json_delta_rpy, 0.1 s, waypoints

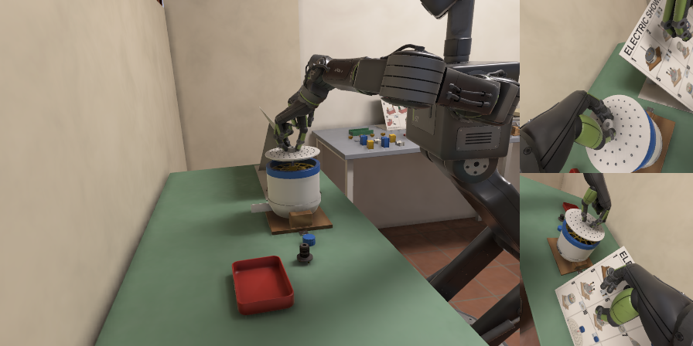R 430 -184 231, 1 0 -100, 73 69 1, 32, tips 15 23 124, 24 70 126, 6 71 125, -10 41 66, -21 39 59. L 484 70 218, 1 -2 -100, -90 43 -2, 15, tips 15 -32 124, 24 -60 126, 7 -62 125, -10 -43 56, -22 -42 51. Base. Camera 519 1033 457, 6 -95 -31, -100 -4 -7

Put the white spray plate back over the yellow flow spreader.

{"right": {"position": {"x": 0.0, "y": 0.3, "z": 0.0}, "thumb": {"thumb_x": -0.3, "thumb_y": -0.2, "thumb_z": 0.2}, "middle": {"middle_x": 0.0, "middle_y": -0.1, "middle_z": 0.0}, "ring": {"ring_x": 0.0, "ring_y": 0.0, "ring_z": 0.2}, "little": {"little_x": -0.5, "little_y": 0.3, "little_z": -0.3}}, "left": {"position": {"x": -0.1, "y": -0.8, "z": -6.8}, "rotation": {"roll": 0.7, "pitch": 0.0, "yaw": 0.0}, "grip": 0.00, "thumb": {"thumb_x": 1.7, "thumb_y": -19.9, "thumb_z": -6.9}, "index": {"index_x": -2.0, "index_y": 9.0, "index_z": -3.5}, "middle": {"middle_x": -0.6, "middle_y": 9.5, "middle_z": -3.7}, "ring": {"ring_x": -0.3, "ring_y": 0.6, "ring_z": 0.2}, "little": {"little_x": 0.7, "little_y": 0.9, "little_z": 0.4}}, "base": {"forward": 0.8, "left": 0.0, "turn_left": 0.0}}
